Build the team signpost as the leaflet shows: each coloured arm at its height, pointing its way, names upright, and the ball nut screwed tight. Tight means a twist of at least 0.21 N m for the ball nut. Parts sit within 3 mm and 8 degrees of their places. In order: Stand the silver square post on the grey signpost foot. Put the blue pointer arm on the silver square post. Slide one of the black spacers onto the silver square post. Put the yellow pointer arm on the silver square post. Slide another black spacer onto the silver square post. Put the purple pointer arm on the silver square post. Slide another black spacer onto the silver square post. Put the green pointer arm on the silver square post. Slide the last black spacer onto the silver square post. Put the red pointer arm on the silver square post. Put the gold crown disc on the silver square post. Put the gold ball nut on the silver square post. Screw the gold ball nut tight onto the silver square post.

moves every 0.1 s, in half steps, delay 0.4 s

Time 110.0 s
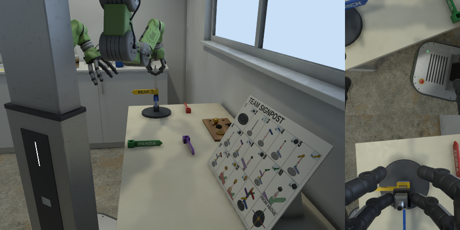C520 R478575626496589546600501506033t519475647i518525647m482516646r482481647e465539526 L421573577550586488473503404126t518574647i518426647m482426647r482574647e362552521

R501536491537502501500
R500538493531502502500
R500540493525500501500
R500534496516500500500
R499526497
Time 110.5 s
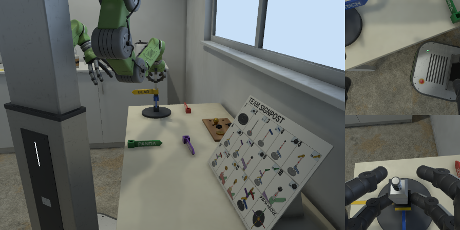C520 R478584625495569572600501507033t519475647i518525647m482516646r482482647e462551508 L421573577550586488473503404126t518574647i518426647m482426647r482574647e362552521

R498514499
R499506497502500501500
hold
hold
Rm500507500r500494500
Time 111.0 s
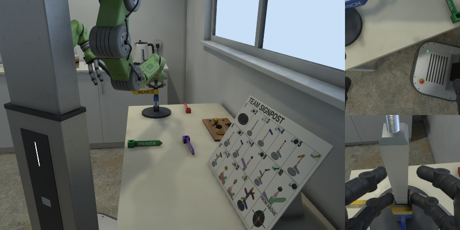C520 R478593624494557582600501506033t519475647i518525647m482516646r482482647e459557499 L421573577550586488473503404126t518574647i518426647m482426647r482574647e362552521

Rm500509500r500490500
Rm500509499r500490499
Rm500505500r500496500
Rm500501500r500501500
Rm500499501r500503500
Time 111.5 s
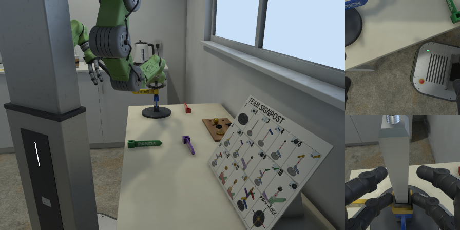C520 R478593624494557582600501506033t519475647i518525647m482519646r482479647e459557499 L421573577550586488473503404126t518574647i518426647m482426647r482574647e362552521

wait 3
R500490488
R500480472
R503468453
R504460439496502500500
R510462441476512505500
